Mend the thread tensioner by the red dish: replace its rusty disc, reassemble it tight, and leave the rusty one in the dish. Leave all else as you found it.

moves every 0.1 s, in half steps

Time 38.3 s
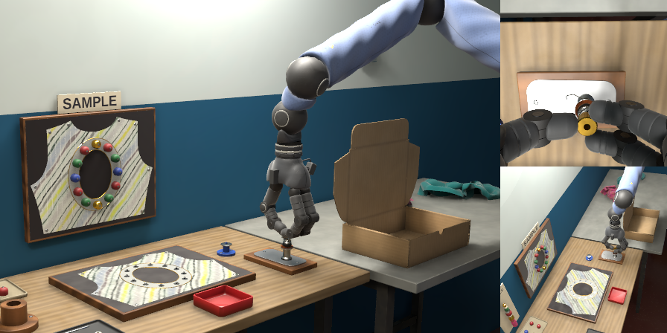C511 R518618638500600500571500430007t500484658i515514660m485512660e603486692

R501496497500400500500
R503498496500398500500e501470472
R503498496500398500500
R502496495500398500500e499470469
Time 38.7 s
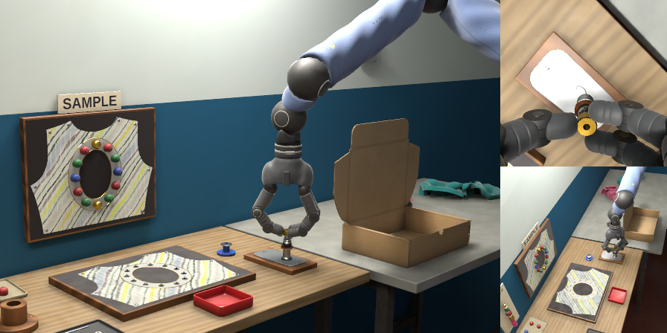C511 R518618638500600500600500497007t500483659i515514660m485512659e604479686

R503496496498398501500
R503498496498398501500e501470468
R503498496500396500500
R504496495500394500500
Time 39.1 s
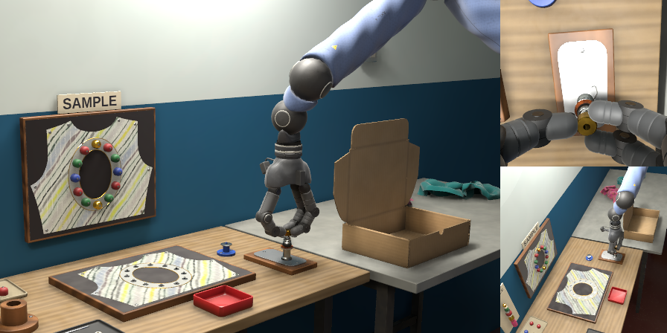C511 R518618637500600500574500567007t500483659i515513660m485512659e604471678

R505496497500392500500e500472462
R504498498500394500500
R504498498500394500500e500472457
R504496498498394501500
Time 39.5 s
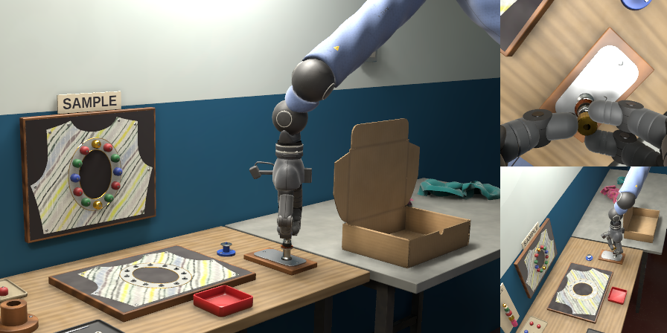C511 R518618637500600500505500600007t500484658i515513660m485512659e605464669

R504496498498394501500
R504496498500400500500
R502496499501436502500
R502492499e499502503
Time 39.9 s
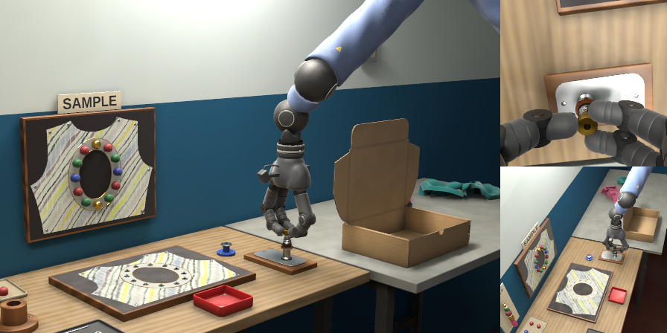C511 R519618637500600500442500581007t500484658i515514660m485512659e605460661

R502490499e500510522
R501488497e500512525
R501486497e500512522
R500482496e501510520
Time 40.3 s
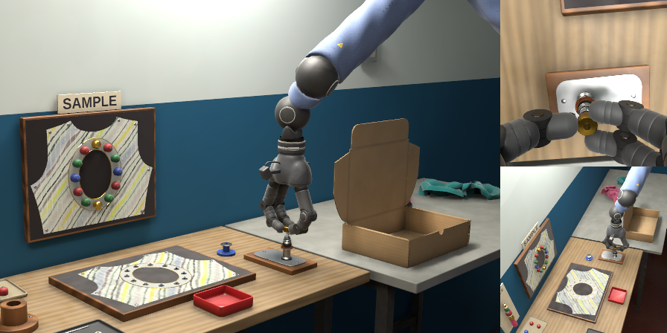C511 R519616637499600500441500581007t500484658i515514660m485512659e606460666

Re499508512
R501494497
hold
hold
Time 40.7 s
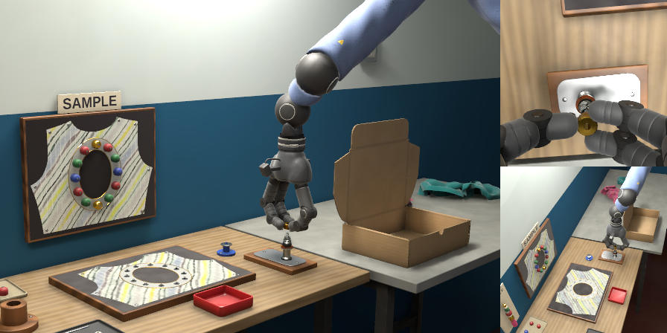C511 R519614637499600500441500581007t500484658i515514660m485512659e607461667

R488490504500504500500m500498499e493518517
R474484511500508500500e489534535
R457494525500516500500e476556549
R444508532502524499500t500503498e464562539
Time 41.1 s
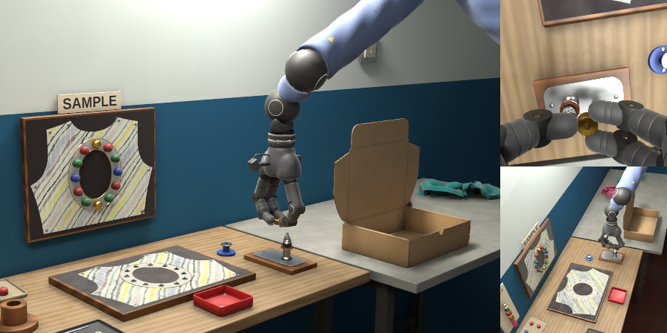C511 R512613641500600500449500586007t500484658i515514660m485513660e605467673

R443528530502528499500e456562519
R451542523502528499500
R473556512500520500500i500498499m500498499e463572528
R491562505501512502500e470572538
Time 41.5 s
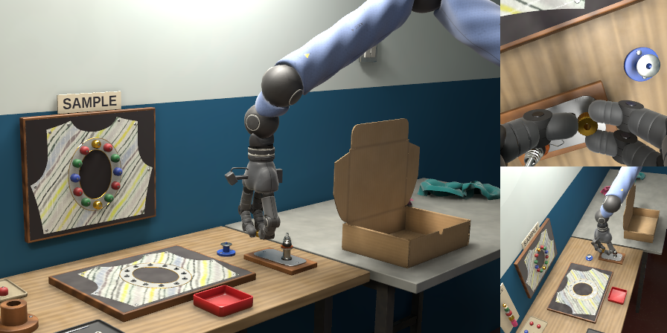C511 R504621645501600500463501593007t500484658i515514660m485513660e597480678

R499554503501506502500
R501538497
R502524495
R503518496
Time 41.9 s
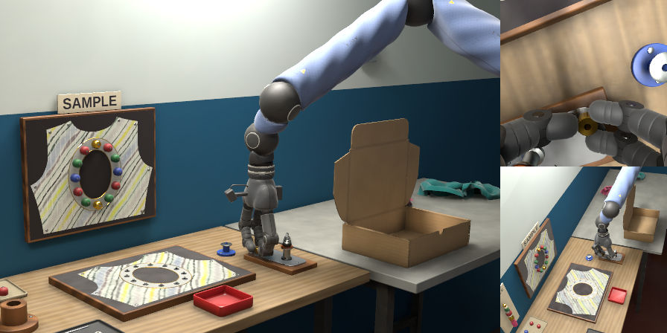C511 R504632646500600500466500594007t500484658i515514660m485513659e594487681

hold
hold
R501500497t500502500
R501496497t500501500i500499500m500499500
R501494497t500499500i500501500m500501500
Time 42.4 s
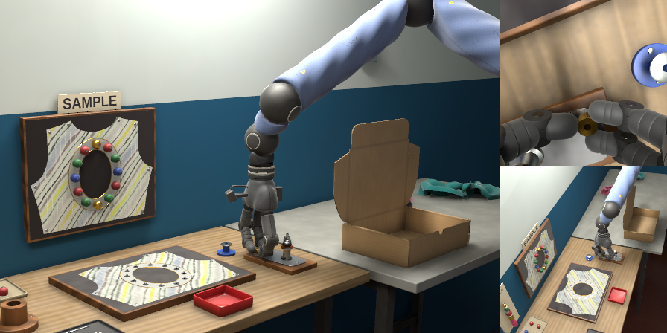C511 R503632646500600500466500594007t500484658i515514660m485513659e594488681

R501492497t500498500i500502500m500502500
R501484497t500497500i500504500m500504500
R501476497t500496500i500505500m500505500
R501466497t500490501i500511500m500512500
